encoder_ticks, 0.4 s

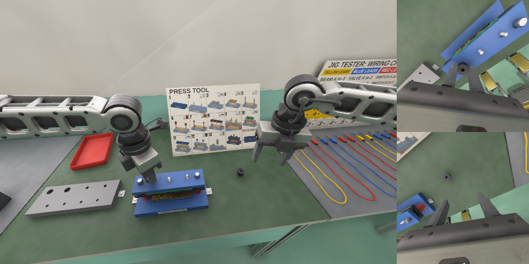R joints 98 64 -94 121 -86 90 -108, 370 -247 158, 0 0 -100, -24 -97 0, 68. L joints 98 37 -100 118 93 -83 -152, 366 108 134, 0 0 -100, -79 -61 0, 25. Torso joints 342. Base. Camera 125 -9 477, 78 -8 -62, -10 -99 0
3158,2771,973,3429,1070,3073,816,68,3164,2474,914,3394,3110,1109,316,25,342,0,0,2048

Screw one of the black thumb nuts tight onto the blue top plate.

3119,2696,929,3361,1022,3008,741,46,3179,2480,927,3395,3131,1095,305,39,340,0,0,2048
